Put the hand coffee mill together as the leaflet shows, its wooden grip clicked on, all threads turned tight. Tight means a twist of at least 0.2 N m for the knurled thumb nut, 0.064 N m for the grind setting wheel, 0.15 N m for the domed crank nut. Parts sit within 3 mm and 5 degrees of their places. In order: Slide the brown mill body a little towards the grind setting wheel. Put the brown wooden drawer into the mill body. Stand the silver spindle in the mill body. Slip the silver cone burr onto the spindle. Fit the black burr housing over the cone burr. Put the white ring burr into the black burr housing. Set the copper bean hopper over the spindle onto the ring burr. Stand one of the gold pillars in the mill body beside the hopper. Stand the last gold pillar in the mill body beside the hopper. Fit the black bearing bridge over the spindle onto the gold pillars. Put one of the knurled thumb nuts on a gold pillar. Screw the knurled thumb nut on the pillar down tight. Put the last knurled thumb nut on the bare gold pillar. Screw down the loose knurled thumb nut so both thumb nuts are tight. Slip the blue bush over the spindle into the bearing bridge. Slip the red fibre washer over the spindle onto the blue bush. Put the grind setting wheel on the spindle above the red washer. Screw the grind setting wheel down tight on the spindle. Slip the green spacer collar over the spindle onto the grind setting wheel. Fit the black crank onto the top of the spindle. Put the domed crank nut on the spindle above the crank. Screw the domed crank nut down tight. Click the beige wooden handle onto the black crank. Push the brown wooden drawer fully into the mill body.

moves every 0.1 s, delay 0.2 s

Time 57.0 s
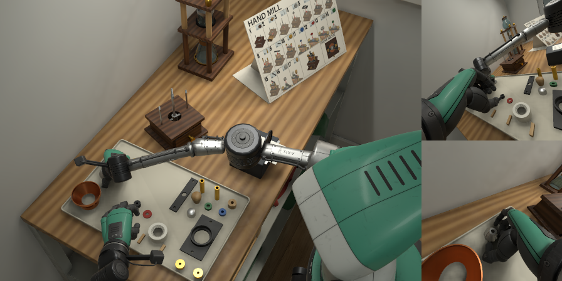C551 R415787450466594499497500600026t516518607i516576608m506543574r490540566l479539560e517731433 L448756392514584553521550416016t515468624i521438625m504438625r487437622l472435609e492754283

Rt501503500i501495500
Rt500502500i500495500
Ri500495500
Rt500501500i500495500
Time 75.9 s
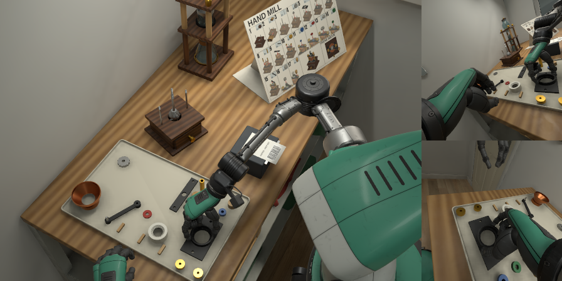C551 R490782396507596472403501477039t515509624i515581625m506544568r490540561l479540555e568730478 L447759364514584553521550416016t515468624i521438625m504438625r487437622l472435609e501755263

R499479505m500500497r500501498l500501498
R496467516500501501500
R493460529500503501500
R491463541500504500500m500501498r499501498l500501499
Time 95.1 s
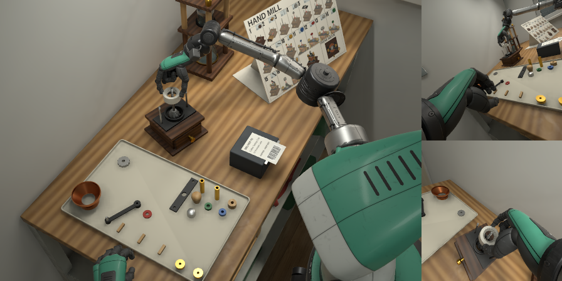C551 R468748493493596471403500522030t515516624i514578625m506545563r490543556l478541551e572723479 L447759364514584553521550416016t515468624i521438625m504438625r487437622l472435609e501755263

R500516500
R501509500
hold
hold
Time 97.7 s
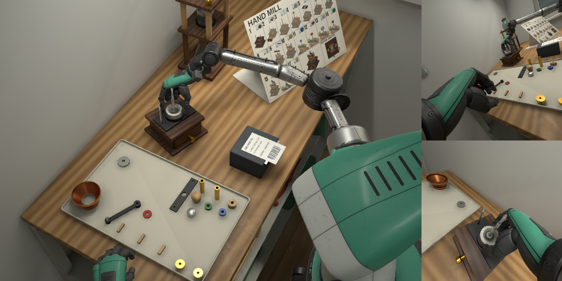C551 R468760493493596471403499522030t514516624i515578625m506545563r490543556l478542551e575726480 L447759364514584553521550416016t515468624i521438625m504438625r487437622l472435609e501755263

R500500500t502519497i502481496
Rt501508499i501492499
Rt500499500i500501500
Rt500499500i500501500
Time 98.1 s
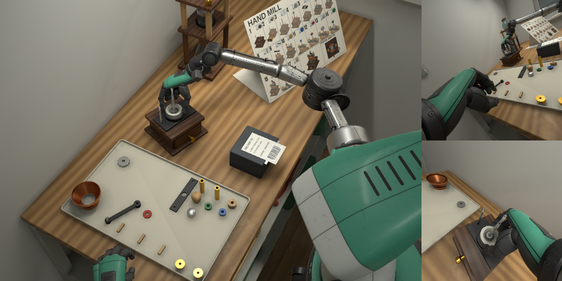C551 R468760493493596471403499522030t513516624i515578625m506545563r490543556l478541551e575726480 L447759364514584553521550416016t515468624i521438625m504438625r487437622l472435609e501755263

Rt500498500i500501500
Rt500498500i500502500
Rt500496500i500504500m500500501
Rt501495500i500505500m500499505r500499502l500499501
Rt501497500i500503500m500500506r500498506l500498505
Rm500500506r500498504l500499504
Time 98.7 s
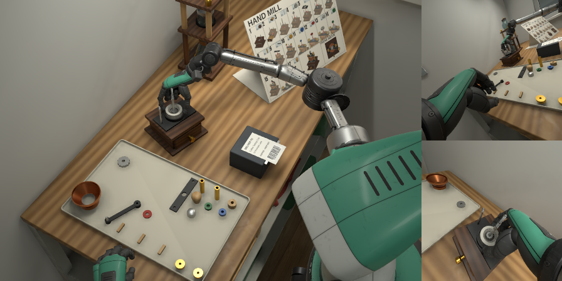C551 R468761493493596471403499522039t514510624i515584625m506544566r490542557l478541551e575727480 L447759364514584553521550416016t515468624i521438625m504438625r487437622l472435609e501755263

Rt501500500m500500506r500497504l501499506
Rr500498503
Rm500499503r500499503l501499504
Rl500500502
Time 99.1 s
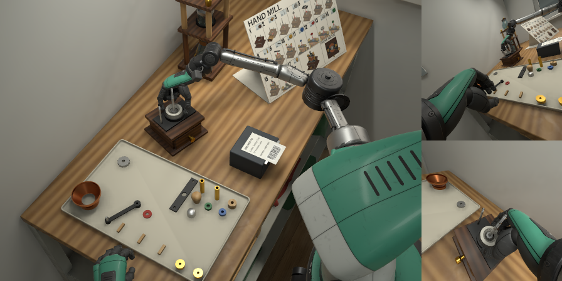C551 R468760493493596471403499522040t515509624i515584625m506544573r490539562l479539557e575727480 L447759364514584553521550416016t515468624i521438625m504438625r487437622l472435609e501755263

Rr500500502
R501499500r500501502
R501492500
R501481500
R500466499
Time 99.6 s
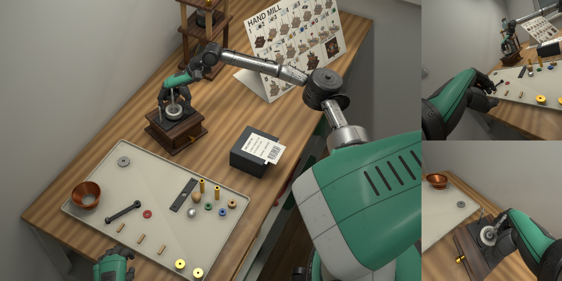C551 R468759493493596471403499522039t515509624i515584625m506543574r490540566l478539559e575726480 L447759364514584553521550416016t515468624i521438625m504438625r487437622l472435609e501755263

R499453498t500498500i500502500
R494451492t500492500i500507500
R487458484t500487500i500512500
R477480474t500484500i500516499
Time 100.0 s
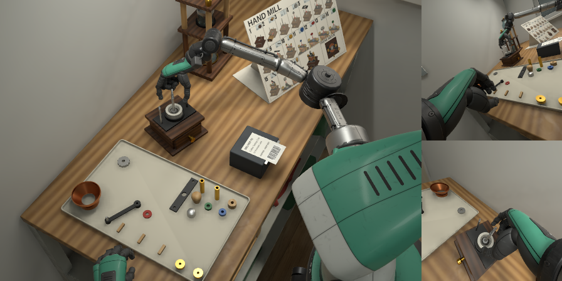C551 R467741491492596471403499522046t515505624i515589626m506543574r490540566l478539559e571722479 L447759364514584553521550416016t515468624i521438625m504438625r487437622l472435609e501755263

R469502465499501500500t500488500e479496493
R465517460e478498493
R464518459499501500500
R464519459499501500500
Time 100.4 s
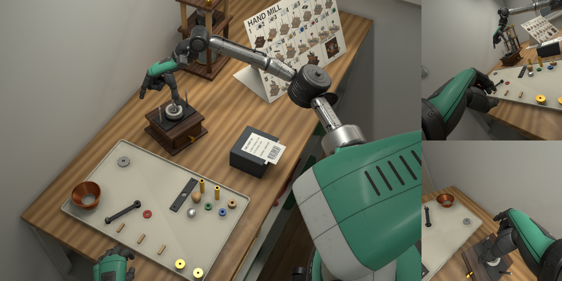C551 R454742477493595470403500523067t515491624i515603624m506543574r490540566l478539559e562720476 L447759364514584553521550416016t515468624i521438625m504438625r487437622l472435609e501755263

R464517459t500499500
R465518460499501501500
R465518460
R465518459499502500500e468501479
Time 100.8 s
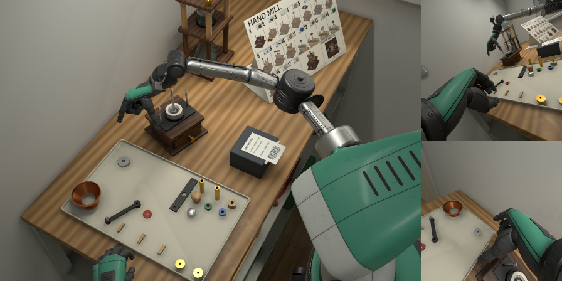C551 R441748463492595469403500524068t515490624i515603624m506543574r490540566l478539559e550721471 L447759364514584553521550416016t515468624i521438625m504438625r487437622l472435609e501755263

R465518459e468500476
R465517459e469502473
R465519460500501501500e468505470
R465517460e468505466
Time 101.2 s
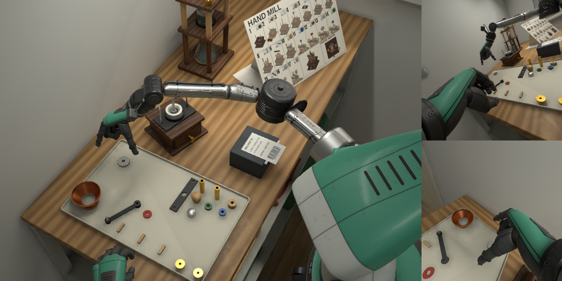C551 R424757444492595468403501526068t515490624i515603624m506543574r490540566l478539559e536722461 L447759364514584553521550416016t515468624i521438625m504438625r487437622l472435609e501755263

R467517461499501501500e469505462
R472515467
R478511474499501501500
R485508483 L501500500
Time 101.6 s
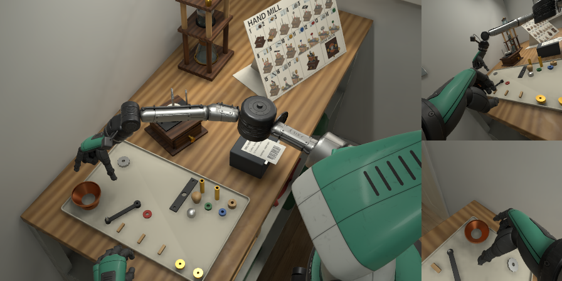C551 R411763430491594467404500527068t515490624i515603624m506543574r490540566l478539559e524724446 L447759364514584553521550416016t515468624i521438625m504438625r487437622l472435609e501755263

R491504490500501500500
R496501496
hold
hold
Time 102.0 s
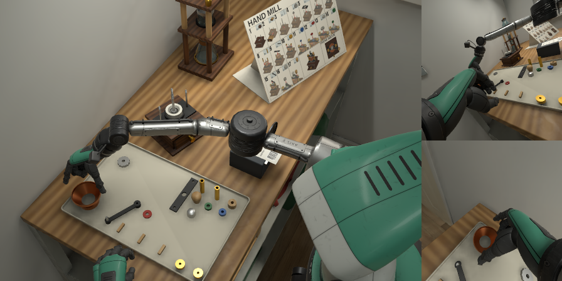C551 R407765426491594467404501528068t515490624i515603624m506543574r490540566l478539559e519725438 L447759364514584553521550416016t515468624i521438625m504438625r487437622l472435609e501755263

R499507501
R498514502
R498522502
R499523502
R500517501
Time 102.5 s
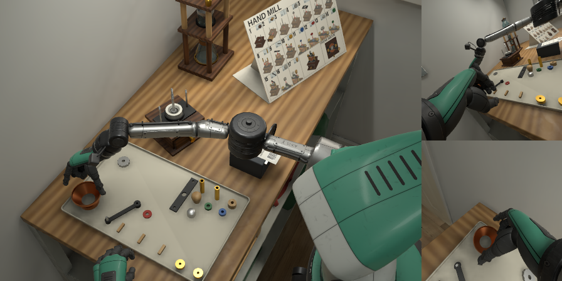C551 R407769426491594467404500528068t515490624i515603624m506543574r490540566l478539559e519728437 L447759364514584553521550416016t515468624i521438625m504438625r487437622l472435609e501755263

R501508500500500501500
hold
hold
hold
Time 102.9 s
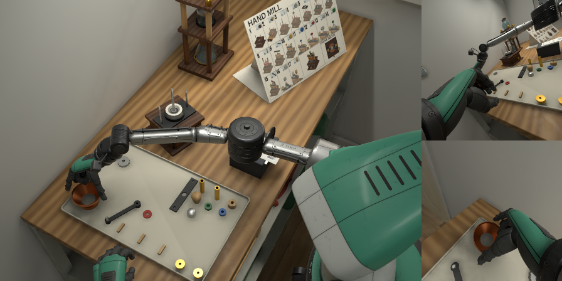C551 R407775427490594467404500528068t515490624i515603624m506543574r490540566l478539559e519730438 L447759364514584553521550416016t515468624i521438625m504438625r487437622l472435609e501755263

Rt500506501i500493501
hold
Ri500494500
Rt500503500i500496500
Ri500495500
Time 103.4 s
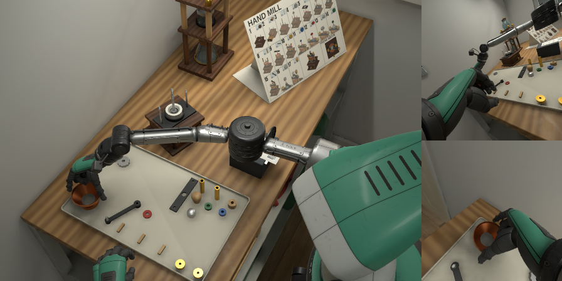C551 R407775427490594467404500528060t515495624i515596625m506543574r490540566l478539559e519730438 L447759364514584553521550416016t515468624i521438625m504438625r487437622l472435609e501755263

Rt500499499i500498500
Rt500500501i501495501
Rt500507502i501490501m500500497r500500497l501500498
Rt500513503i501485501l501500497
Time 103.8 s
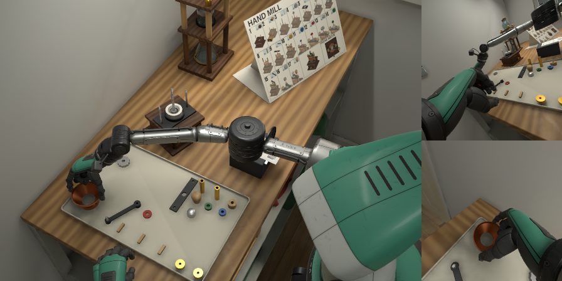C551 R407775427490594467404500528058t515495625i515593625m506543574r490540566l478539559e519730438 L447759364514584553521550416016t515468624i521438625m504438625r487437622l472435609e501755263

Rm500500497r500500497
Rm500500497r500500497l501500497
Rt500512502m500500497r500500497
Rm500500497r500500497l500500498
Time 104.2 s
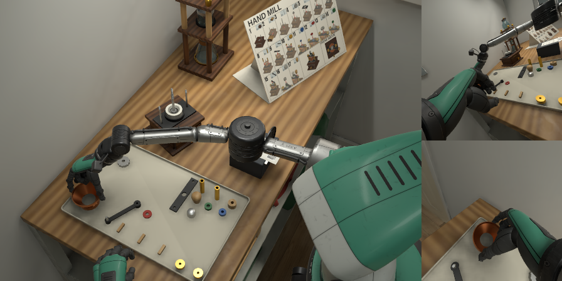C551 R407775427490594467404500528056t515496625i515591626m507543570r490540562l479539556e519730438 L447759364514584553521550416016t515468624i521438625m504438625r487437622l472435609e501755263

Rm500500497r500500497l500500498
hold
R501494501m500500497r500501498l500501498
R503483503
R509472510
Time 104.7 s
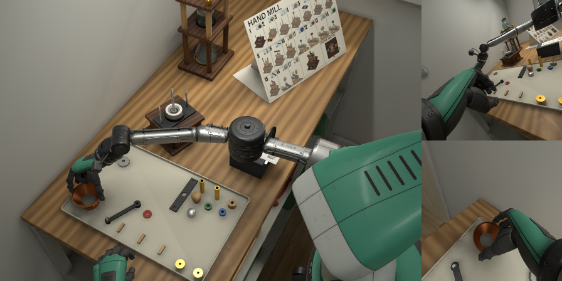C551 R407775427491594467404500528056t515497626i515591626m507543566r491540558l479540553e519730438 L447759364514584553521550416016t515468624i521438625m504438625r487437622l472435609e501755263

R520464522m500501498r499501499l500501499
R529464533500499500500e525483541
R534466539
R535470540m500501500r500501499l500501499
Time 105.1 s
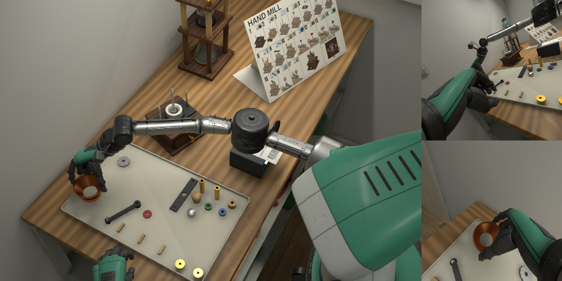C551 R412764433490594468404499528056t515497625i515591626m507544563r490541557l479541552e526725449 L447759364514583553521550416016t515468624i521438625m504438625r487437622l472435609e501755263

R535469539500499500500
R535469539
R536469539500498499500
R536470540e529491520
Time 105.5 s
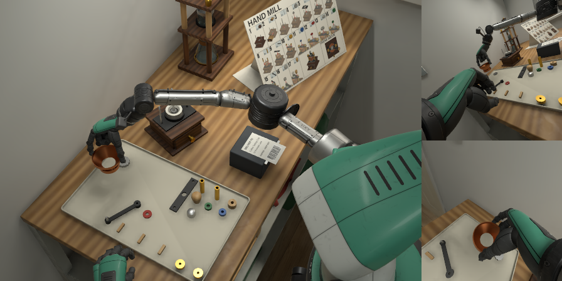C551 R428750450490594468404499526056t515497625i515591626m507545563r490542556l478542551e539721463 L447759364514584553521550416016t515468624i521438625m504438625r487437622l472435609e501755263

R536470539e527491517
R535470540499499500500e526492515
R535469539
R535472539500499499500
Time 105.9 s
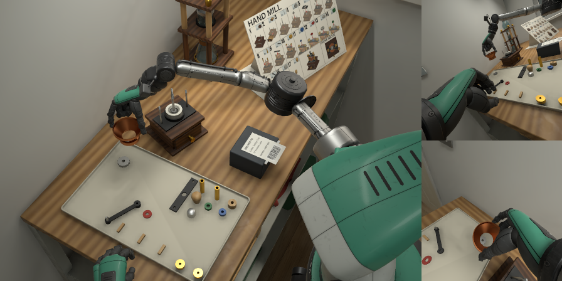C551 R441740464491594467403500525056t515497625i515591626m507545563r490542556l478542551e551718471 L447759364514584553521550416016t515468624i521438625m504438625r487437622l472435609e501755263

R535469538500498500500
R535470539
R536470539
R531482534500499499500
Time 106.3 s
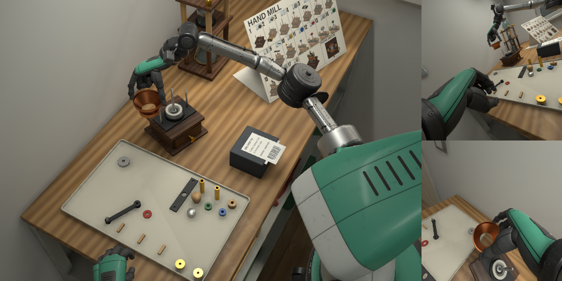C551 R457726482491594467403499523056t515497625i515591626m507545563r490542556l478542551e559716474 L447759364514584553521550416016t515468624i521438625m504438625r487437622l472435609e501756263

R524503526
R514523516e517509507
R506534507e517512507
R501538502e513512506
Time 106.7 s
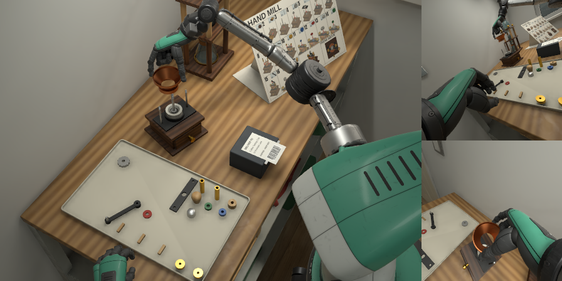C551 R467724492492594467402500522056t515497625i515591626m507545563r490542556l478542551e565717476 L447759364514584553521550416016t515468624i521438625m504438625r487437622l472435609e501756263

R500538499
R500534500
R500528499
R500520500
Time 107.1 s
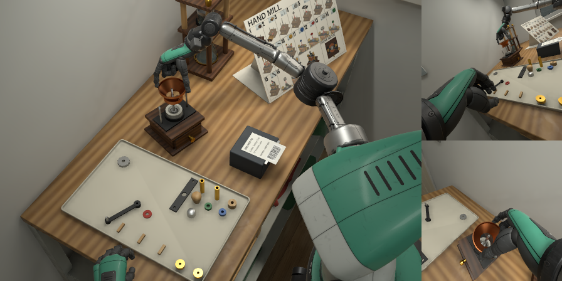C551 R468741493492594467402500522056t515497625i515591626m507545563r490542556l478542551e570722478 L447759364514584553521550416016t515468624i521438625m504438625r487437622l472435609e501756263

R500513500
R500506500
hold
hold
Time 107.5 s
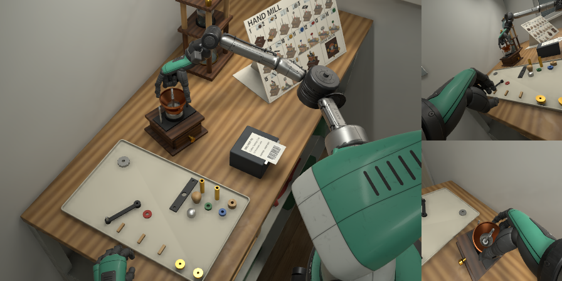C551 R468748493492594467402500522056t515497625i515591626m507545563r490542556l478542551e571724479 L447759364514584553521550416016t515468624i521438625m504438625r487437622l472435609e501755263

hold
R500500500
R500502501501500500500
R499504502
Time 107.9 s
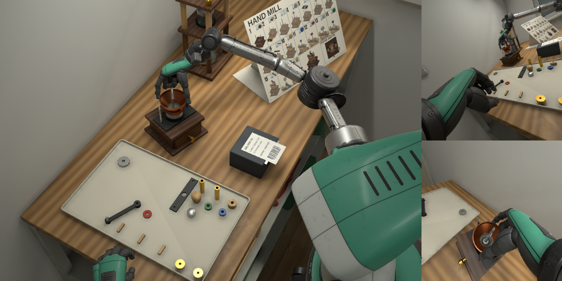C551 R468748493492594467402500522056t515497625i515591626m507545563r490542556l478542551e571724479 L447759364514584553521550416016t515468624i521438625m504438625r487437622l472435609e501755263

R500505501
R500505500
R500505500
R500505500
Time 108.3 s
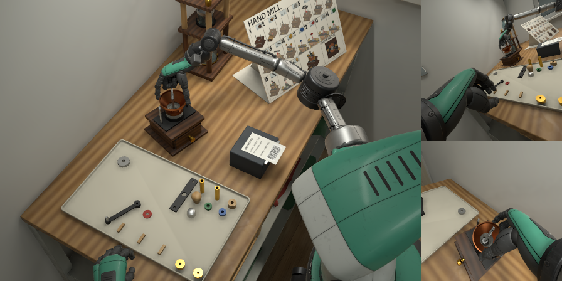C551 R467750494492594467402500522056t515497625i515591626m507545563r490542556l478542551e571725479 L447759364514584553521550416016t515468624i521438625m504438625r487437622l472435609e501755263

R500505500
R501505500
hold
hold
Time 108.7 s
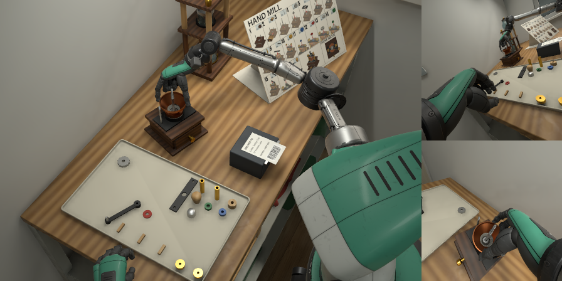C551 R467752494492594467402500522056t515497625i515591626m507545563r490542556l478542551e572725479 L447759364514584553521550416016t515468624i521438625m504438625r487437622l472435609e501755263

hold
R500501499t500506501i500492500r500501500
Rt500501500i500499500r500501500
Rt500499500i500501500r500499500
R500501500t500499500i500501501r500499500
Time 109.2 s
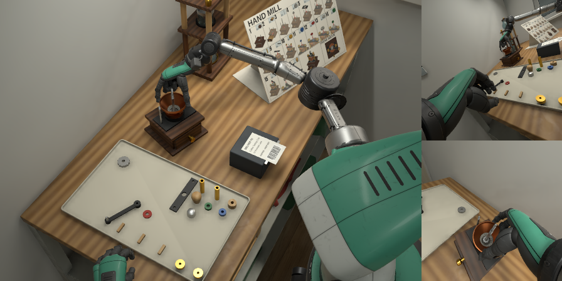C551 R467753494492594467402500522058t515496625i515592625m507545563r490543556l478542551e572725479 L447759364514584553521550416016t515468624i521438625m504438625r487437622l472435609e501755263

Rt500498500i500502501
Ri500502500
Rt500498500
Ri500502500m500500501r500500501l500500501
Rt500498500i500506500m500499505r500499502l500498504
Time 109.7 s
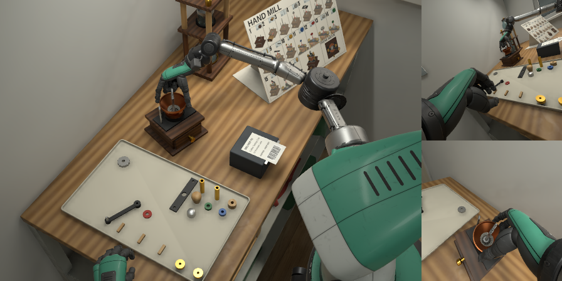C551 R467753494492594467402500522061t515494625i515595626m507545563r490542556l478542551e572725479 L447759364514584553521550416016t515468624i521438625m504438625r487437622l472435609e501755263

Rm500500506r500499506l500499503
Rt500501500i500503499m500500506r500499505l501498505
Rt500501500m500500505l500500503
Rt500499500m500499505r500500502l500500503
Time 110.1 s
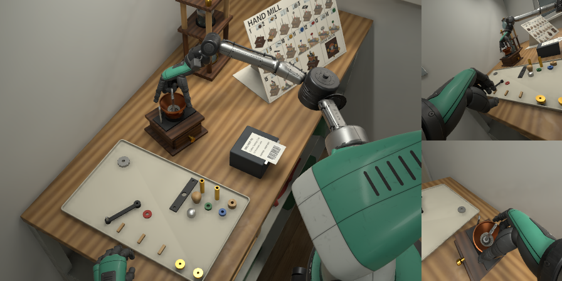C551 R467753494492594467402500522065t515492624i515599626m507545569r490540561l478540555e572725479 L447759364514584553521550416016t515468624i521438625m504438625r487437622l472435609e501755263

R501495500t500499500r500500502l500500502
R501485500i500504499
R501471498r500500502
R501457496r500500502l501500501
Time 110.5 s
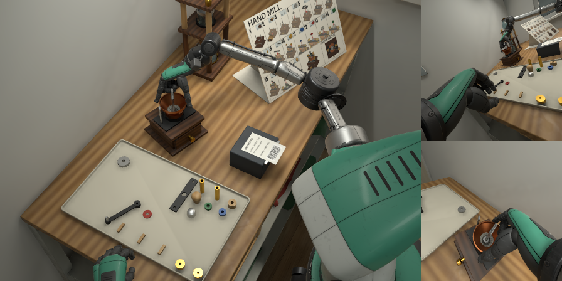C551 R467752494492594467402500522064t515492624i515597626m507544574r490540563l478540558e572725479 L447759364514584553521550416016t515468624i521438625m504438625r487437622l472435609e501755263

R504457489502502499500t500504500i500497500l501499502
R509473476505507497500t500510500i500491500
R514494465508512495500t500511500i500489500e522496504
R517509457509515495500t500510500i500490500e524497505
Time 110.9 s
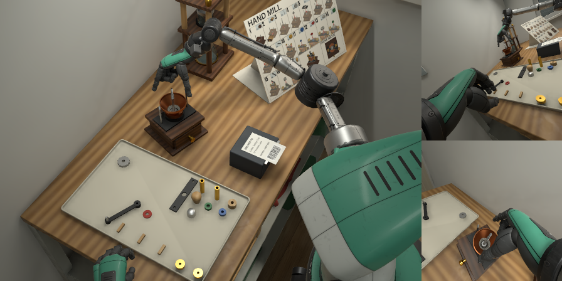C551 R468737491492595469403500524061t515495625i515598626m507544574r490540565l479539559e571721479 L447759364514584553521550416016t515468624i521438625m504438625r487437622l472435609e501755263

R518516453509515494500t500511500i500489500e519500502
R517520451509515494500t500511500i500489500
R516520450509515494500t500510500i500490500
R517521450509516494500t500509500i500488500
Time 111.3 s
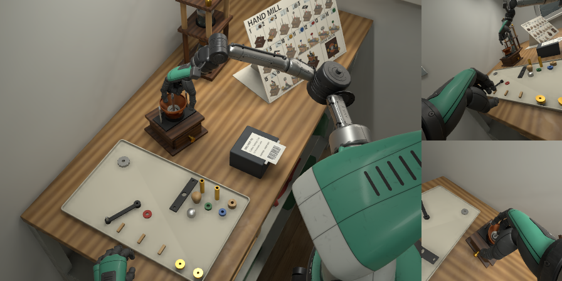C551 R476742471496599485411503546037t515511625i515581626m507544574r490540566l479539560e579721480 L447759364514584553521550416016t515468624i521438625m504438625r487437622l472435609e501755263

R518520450509516494500t500509500i500494500
R517520451509515493500t500508500i500494500
R517520452508515493500t500502499i500494499l500500499
R516520453508515494500t500500499i500498500e461490488
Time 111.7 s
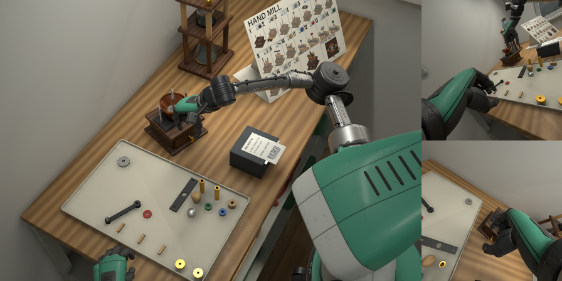C551 R482749454501600497423502563022t515520625i515572626m507544574r490540566l479539560e573720479 L447759364514584553521550416016t515468624i521438625m504438625r487437622l472435609e501755263

R513521460507513494500t500501500
R509520471505509496500
R506518483503505497500
R503514493t500501500
